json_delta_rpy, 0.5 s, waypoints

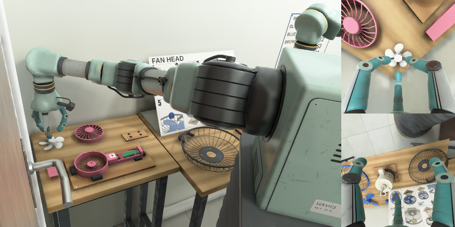R 453 9 251, 0 0 -100, 0 100 0, 142, tips 0 -82 147, 71 41 147, -71 41 147. L 292 736 58, 0 0 -100, -92 -40 0, 38, tips 0 27 146, 23 -13 147, -24 -13 147. Base. Camera -375 237 608, 85 13 -50, 21 -97 10

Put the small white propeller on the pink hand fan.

{"right": {"position": {"x": -0.3, "y": 0.8, "z": 0.1}, "rotation": {"roll": 0.0, "pitch": -0.1, "yaw": 0.0}}, "left": {"position": {"x": 1.0, "y": 2.7, "z": -35.3}, "rotation": {"roll": 0.7, "pitch": 0.0, "yaw": 0.5}, "grip": 0.18, "thumb": {"thumb_x": 0.0, "thumb_y": -5.9, "thumb_z": -0.5}, "index": {"index_x": -5.7, "index_y": 3.1, "index_z": -1.0}, "middle": {"middle_x": 5.5, "middle_y": 2.8, "middle_z": -1.0}}, "base": {"forward": 0.1, "left": 0.2, "turn_left": 0.0}}
